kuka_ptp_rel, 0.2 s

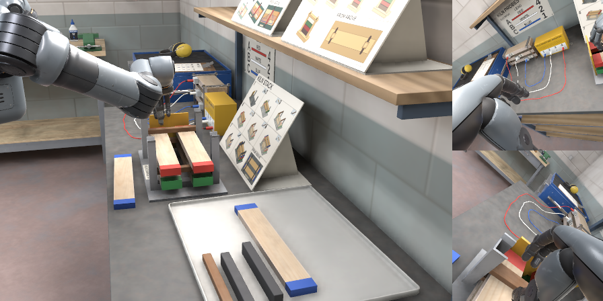R joints 57 19 -55 71 54 -52 -1, 668 77 149, 7 1 -100, 57 82 5, 43, tips 17 17 123, 26 76 125, 6 76 124, -15 76 121. L joints -5 64 21 131 61 -86 27, 481 398 337, 0 0 -100, -100 0 0, 96, tips 17 13 122, 29 -106 123, 6 -107 125, -18 -107 121. Torso joints 775. Camera -332 -1139 625, 69 63 -36, 67 -74 0

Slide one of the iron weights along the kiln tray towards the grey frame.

R: PTP_REL {A1 -3.02, A2 6.12, A3 2.01, A4 9.64, A5 -0.62, A6 -3.23, A7 2.12}
R: GRIP(71.8)
R: SET_thumb({thumb_x 0.0, thumb_y -9.0, thumb_z 0.1})
R: SET_index({index_x 0.9, index_y 8.6, index_z 0.1})
R: SET_middle({middle_x 0.0, middle_y 8.9, middle_z 0.1})
R: SET_ring({ring_x -1.3, ring_y 10.4, ring_z 0.1})
L: PTP_REL {A1 0.06, A2 0.05, A3 -0.06, A4 0.09, A5 -0.02, A6 -0.05, A7 0.12}
